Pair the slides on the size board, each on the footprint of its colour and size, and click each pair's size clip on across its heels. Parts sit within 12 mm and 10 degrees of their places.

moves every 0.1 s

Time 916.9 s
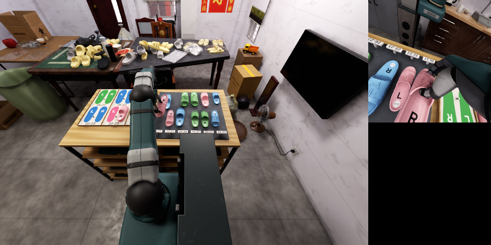C550 R460657415533594509466521408039t515520624i521575625m504575625e461585351 E410550

R502497535525541484500
R500501538526546486500
R498502540527549490500
R496502542527551495500
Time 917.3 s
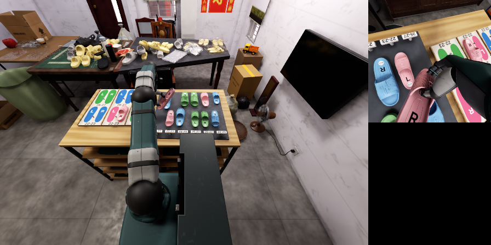C550 R461657431558581510426557463039t515520624i522575625m504575625e462587352 E410550

R494500543527551499500
R492500544526551504500
R490499546526551509500
R488499548526551514500
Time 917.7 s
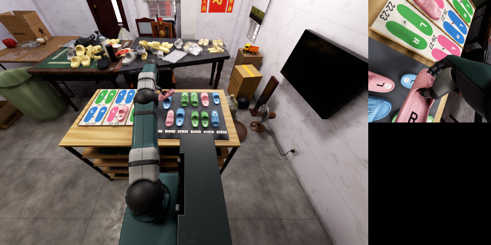C550 R457657450553585496425549544039t515520624i522575625m504575625e462591354 E410550

R488499549525549518500
R487499549524546522500
R487499548523543525500
R489499543520537526500
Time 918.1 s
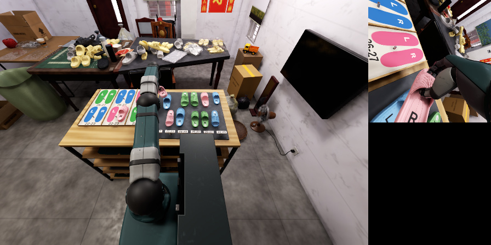C550 R451657470520598501464506593039t515520624i522575625m504575625e463597356 E410550

R491500536517530524500
R493501529514522521500
R495501522512516516500
R497501514508510511500
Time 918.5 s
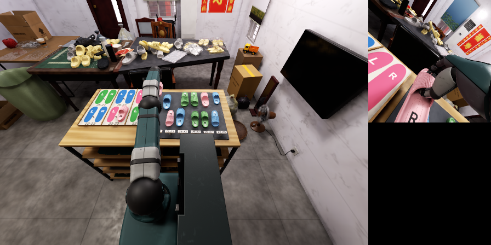C550 R448657482495598517496483598039t515520624i522575625m504575625e464603357 E410550

R498501508504506507500
R499501504502503503500
hold
hold
hold
